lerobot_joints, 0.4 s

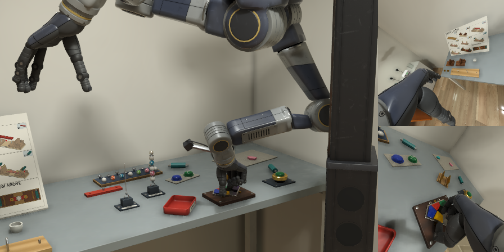R joints 15 -22 -38 96 -45 -98 123, 227 -188 17, 0 0 -100, -14 -99 0, 13, tips 17 27 106, 18 67 108, 6 44 74, -10 40 66, -21 39 60. L joints -14 103 75 107 -70 -101 -89, 423 397 440, 0 0 -100, -100 0 0, 96, tips 15 12 123, 21 -106 124, 4 -106 125, -13 -107 122, -28 -104 102. Torso joints 739. Base. Camera -77 1244 586, 27 -93 -24, -96 -27 -3
{"right_j1.pos": 14.7, "right_j2.pos": -22.5, "right_j3.pos": -37.6, "right_j4.pos": 95.8, "right_j5.pos": -44.8, "right_j6.pos": -98.1, "right_j7.pos": 123.2, "right_grip.pos": 14, "right_thumb_x.pos": 17.3, "right_thumb_y.pos": 27.0, "right_thumb_z.pos": 106.3, "right_index_x.pos": 17.8, "right_index_y.pos": 66.8, "right_index_z.pos": 108.0, "right_middle_x.pos": 6.4, "right_middle_y.pos": 43.9, "right_middle_z.pos": 74.3, "right_ring_x.pos": -10.1, "right_ring_y.pos": 40.4, "right_ring_z.pos": 65.7, "right_little_x.pos": -21.4, "right_little_y.pos": 38.9, "right_little_z.pos": 59.6, "left_j1.pos": -14.5, "left_j2.pos": 103.4, "left_j3.pos": 75.3, "left_j4.pos": 107.5, "left_j5.pos": -69.9, "left_j6.pos": -101.2, "left_j7.pos": -89.2, "left_grip.pos": 100, "left_thumb_x.pos": 15.1, "left_thumb_y.pos": 12.0, "left_thumb_z.pos": 123.1, "left_index_x.pos": 21.1, "left_index_y.pos": -105.7, "left_index_z.pos": 124.2, "left_middle_x.pos": 4.0, "left_middle_y.pos": -106.2, "left_middle_z.pos": 125.3, "left_ring_x.pos": -12.5, "left_ring_y.pos": -106.9, "left_ring_z.pos": 121.5, "left_little_x.pos": -28.1, "left_little_y.pos": -104.4, "left_little_z.pos": 102.2, "t1.pos": 738.9, "forward.pos": 0.0, "left.pos": 0.0, "turn_left.pos": 0.0}

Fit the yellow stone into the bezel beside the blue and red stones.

{"right_j1.pos": 14.9, "right_j2.pos": -21.8, "right_j3.pos": -38.5, "right_j4.pos": 95.2, "right_j5.pos": -44.5, "right_j6.pos": -98.5, "right_j7.pos": 123.7, "right_grip.pos": 14, "right_thumb_x.pos": 17.3, "right_thumb_y.pos": 26.8, "right_thumb_z.pos": 106.3, "right_index_x.pos": 17.8, "right_index_y.pos": 66.2, "right_index_z.pos": 107.7, "right_middle_x.pos": 6.4, "right_middle_y.pos": 43.9, "right_middle_z.pos": 74.5, "right_ring_x.pos": -10.2, "right_ring_y.pos": 40.4, "right_ring_z.pos": 65.3, "right_little_x.pos": -20.6, "right_little_y.pos": 39.2, "right_little_z.pos": 59.7, "left_j1.pos": -14.5, "left_j2.pos": 103.4, "left_j3.pos": 75.3, "left_j4.pos": 107.5, "left_j5.pos": -69.9, "left_j6.pos": -101.2, "left_j7.pos": -89.2, "left_grip.pos": 100, "left_thumb_x.pos": 15.1, "left_thumb_y.pos": 12.0, "left_thumb_z.pos": 123.1, "left_index_x.pos": 21.1, "left_index_y.pos": -105.7, "left_index_z.pos": 124.2, "left_middle_x.pos": 4.0, "left_middle_y.pos": -106.2, "left_middle_z.pos": 125.3, "left_ring_x.pos": -12.5, "left_ring_y.pos": -106.9, "left_ring_z.pos": 121.5, "left_little_x.pos": -28.1, "left_little_y.pos": -104.4, "left_little_z.pos": 102.2, "t1.pos": 738.9, "forward.pos": 0.1, "left.pos": -0.1, "turn_left.pos": 0.0}
